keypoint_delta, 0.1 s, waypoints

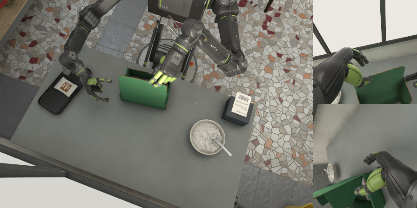R -191 1003 387, 97 16 -17, -23 70 -67, 85, tips 15 -3 125, 24 97 125, 6 97 125, -10 40 66, -21 39 59. L 22 787 362, -53 82 -20, 16 33 93, 36, tips 15 -21 125, 24 -72 126, 6 -72 125, -10 -40 66, -21 -39 60. Base. Camera 1134, 4 95 31, 100 -4 0

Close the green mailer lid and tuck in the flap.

R504517492493469480511491518t500500500i500500500m500499500r500499500l499500500 L411502528530512472527508484t500500500i500500499m500500500r500500499l501501499 B500499500
